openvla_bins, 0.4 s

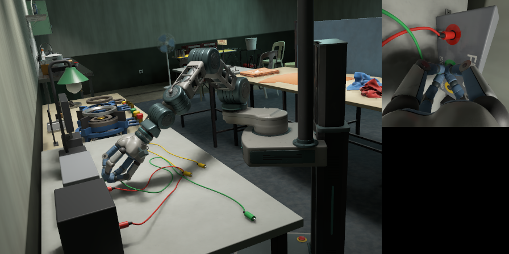R -268 159 1106, -66 75 -10, -73 -60 31, 4, tips 0 -12 155, 9 0 153, 0 10 154, -16 0 156. Base. Camera 502, -10 -95 -29

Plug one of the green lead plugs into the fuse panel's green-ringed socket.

128 128 128 128 128 128 0 128 131 126 123 128 124 128 123 124 132 128 125 128 128 128
